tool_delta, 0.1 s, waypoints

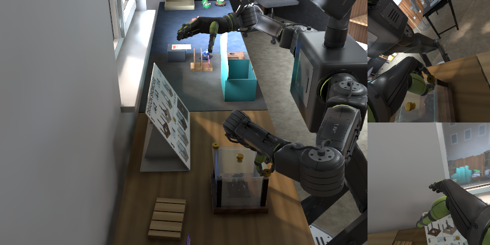R 28 477 1236, -50 47 -72, -86 -35 37, 96, tips 15 -12 123, 21 106 124, 4 106 125, -13 107 122, -28 104 102. L 239 781 921, 1 100 1, -93 1 -38, 10, tips 16 -31 124, 15 -66 125, 7 -44 71, -10 -41 62, -22 -41 56. Camera 1754, -1 54 84, 100 2 0

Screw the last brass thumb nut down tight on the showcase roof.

R500500500500500500500 L500500499499500499490t495485496i505514496m500500500r500500500l500500499
